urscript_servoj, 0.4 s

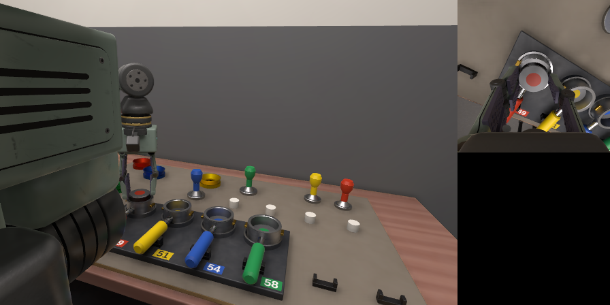R joints -91 103 70 131 67 96 105, 534 126 85, 0 0 -100, 51 -86 0, 46. Torso joints 570. Base. Camera 78 -225 336, 92 27 -27, 30 -95 6
servoj([-1.5869, 1.7918, 1.2209, 2.2904, 1.1731, 1.6771, 1.8395])
rq_move(157)
set_torso([0.570])
set_base([0.000, 0.000, 0.0000])

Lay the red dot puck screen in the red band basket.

servoj([-1.5874, 1.7842, 1.2348, 2.2980, 1.1875, 1.6697, 1.8372])
rq_move(161)
